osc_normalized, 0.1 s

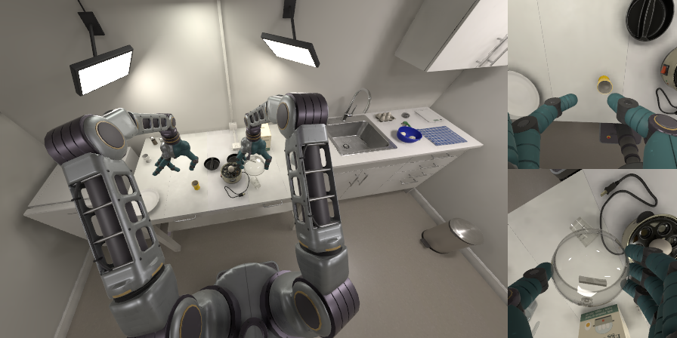R 774 -141 175, -1 -1 -100, 43 90 -1, 137, tips 0 -87 231, 37 71 235, 0 78 235, -37 70 235. L 796 305 204, 0 6 -100, -1 -100 -6, 55, tips 0 43 232, 37 -161 209, 0 -40 234, -37 -162 209. Camera 55 -12 1042, 61 -11 -78, -17 -98 0

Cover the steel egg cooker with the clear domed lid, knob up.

[0.054, 0.163, 0.000, 0.000, 0.000, 0.000, -0.21, 0.000, 0.000, 0.000, 0.000, 0.000, 0.000, 0.000, 0.000, 0.000, 0.000, 0.000, 0.000, 0.000, 0.000, 0.000, 0.000, 0.000, 0.000, 0.45, 0.000, 0.000, 0.000, 0.000, 0.000, 0.000, 0.000, 0.000, 0.000, 0.000, 0.000, 0.000]
